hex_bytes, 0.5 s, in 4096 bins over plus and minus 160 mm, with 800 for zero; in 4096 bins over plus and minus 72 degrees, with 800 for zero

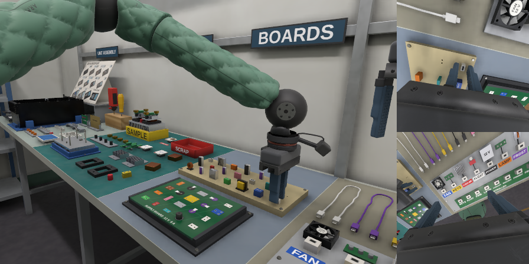R 296 77 307, 0 100 0, 49 0 -87, 110. L 193 283 548, 0 100 0, -70 0 -72, 21. Camera 308, 0 23 97, 100 -1 0

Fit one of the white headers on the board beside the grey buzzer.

7FF7FB8008008007FF0007F780383E7FD801800FFF
